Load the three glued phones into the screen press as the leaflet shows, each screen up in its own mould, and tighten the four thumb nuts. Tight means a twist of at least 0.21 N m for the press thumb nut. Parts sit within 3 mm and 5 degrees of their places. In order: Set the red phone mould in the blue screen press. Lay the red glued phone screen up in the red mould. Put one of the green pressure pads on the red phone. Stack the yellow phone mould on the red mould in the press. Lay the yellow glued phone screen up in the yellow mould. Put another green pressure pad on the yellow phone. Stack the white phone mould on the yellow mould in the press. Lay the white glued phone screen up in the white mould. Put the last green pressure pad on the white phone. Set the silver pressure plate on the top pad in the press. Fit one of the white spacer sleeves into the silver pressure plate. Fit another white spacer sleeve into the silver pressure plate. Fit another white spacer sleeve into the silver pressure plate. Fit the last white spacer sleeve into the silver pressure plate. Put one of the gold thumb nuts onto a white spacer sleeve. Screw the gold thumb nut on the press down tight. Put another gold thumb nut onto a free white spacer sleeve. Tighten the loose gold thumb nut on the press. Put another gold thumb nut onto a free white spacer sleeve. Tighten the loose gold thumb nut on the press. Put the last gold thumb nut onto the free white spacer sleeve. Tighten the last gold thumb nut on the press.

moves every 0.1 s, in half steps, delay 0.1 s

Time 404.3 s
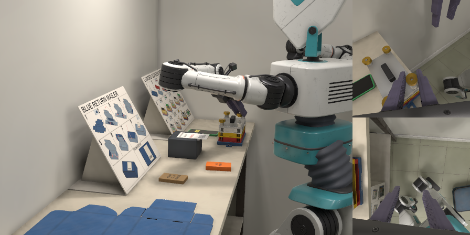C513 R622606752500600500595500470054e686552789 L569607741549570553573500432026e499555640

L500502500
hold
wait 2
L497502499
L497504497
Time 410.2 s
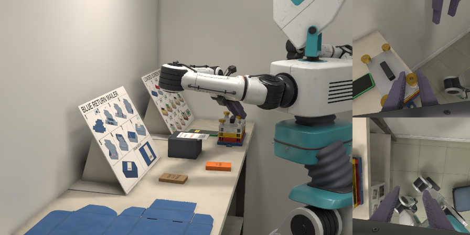C513 R622605752500600500595500470054e686552789 L569609741549570553573501432026e499556641

L503504501
L500504500
L500506500
L500508500
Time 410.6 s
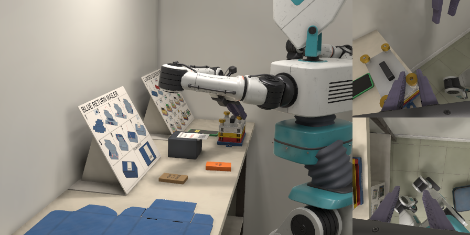C513 R622605752500600500595500470054e686552789 L569610741549570553573501432026e499556641

L500510500
L500512500
L500512500
L500508500
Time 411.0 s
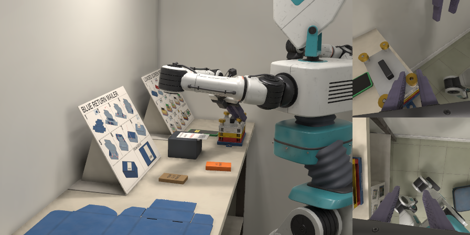C513 R622605752500600500595500470054e686552789 L569612742549570553573501432026e499557641

L502504499
hold
hold
L500502500499500498510
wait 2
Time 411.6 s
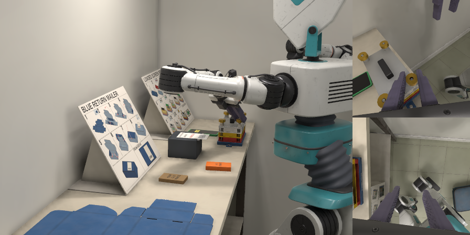C513 R622605752500600500595500470054e686552789 L569613741549570553573501432025e499558641

hold
hold
hold
L500500500497488503500
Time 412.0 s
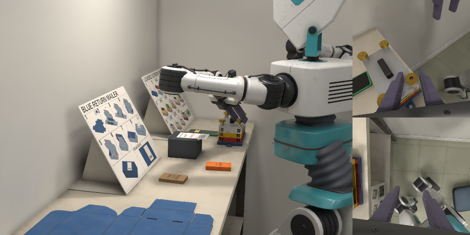C513 R622606752500600500595500470054e686552789 L569613741549569553573500432036e499558641

L498500501490468507500
L496500502484452509500
L494500501484448509500
L493500499482440508500e508484567
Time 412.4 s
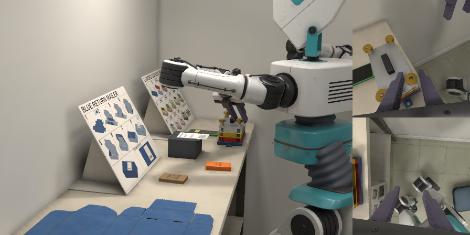C513 R622605752500600500595500470054e686552789 L569613742535575557585500448036e500552645

L493500499476428506500e513506602
L494502501473416503500
L496504500471406498500
L496502495466398493500
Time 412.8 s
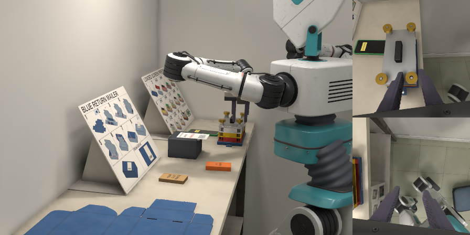C513 R622605752500600500595500470054e686551789 L568613741506584554599500489036e504549665

L495504494467396486500
L498504495469396481500
L499506494475396474500e529500540
L502506495480396470500
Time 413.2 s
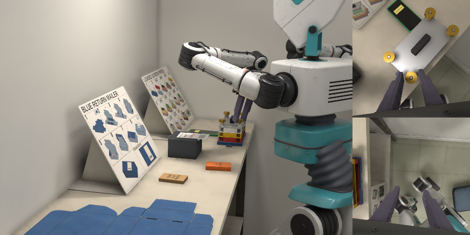C513 R622606752500600500595500470054e686551789 L567614741481596522573500568036e516543686

L503504497487396466500
L504504498494404468481
L500504500497440479500
L500502500499478494500
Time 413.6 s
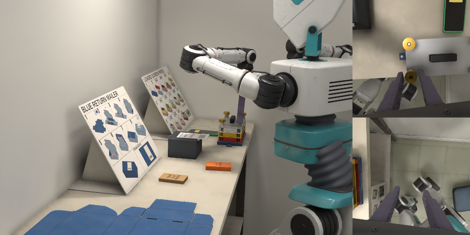C513 R622605752500600500595500470054e686552789 L567615740497600501506500600036e516547687

hold
hold
hold
hold
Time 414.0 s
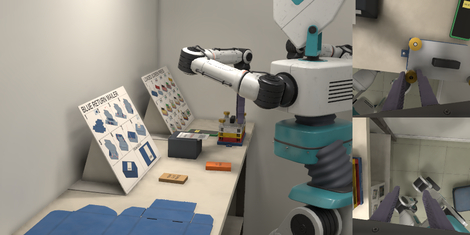C513 R622605752500600500595500470054e686552789 L567615740500600500496500600025e515547686

hold
L499500503500550500500e499500498
L499500503500600500500
L499500503500618500500
L499500503500618500500
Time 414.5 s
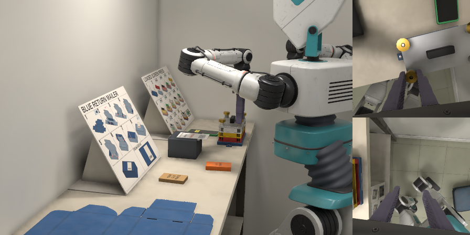C513 R622606752500600500595500470054e686552789 L567615740500600500531500595025e515548686

L499500503500618500500e496512500
L499500503500620500500
L499500503500620500500
L499500503500620500500
